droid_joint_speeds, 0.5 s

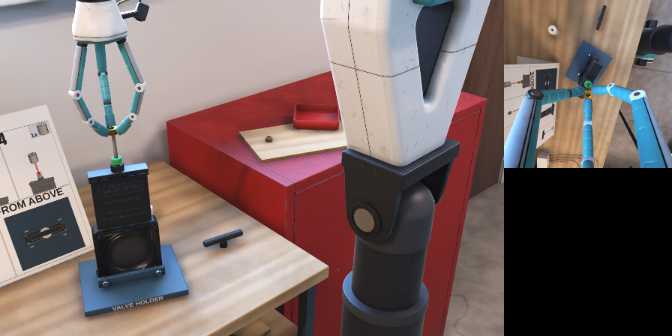R joints 88 4 -85 107 89 -95 -53, 431 167 310, 0 1 -100, -91 42 0, 13, tips 0 -12 199, 11 6 199, -11 7 199. Torso joints 496. Camera -363 602 691, 65 -61 -46, -69 -73 -1

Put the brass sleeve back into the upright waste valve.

[-0.10, 0.01, -0.10, 0.00, -0.13, 0.08, -0.01, 1.00, 0.000, 0.000, 0.000, 0.000, 0.000, 0.000, 0.000, 0.000, 0.000, 0.000]
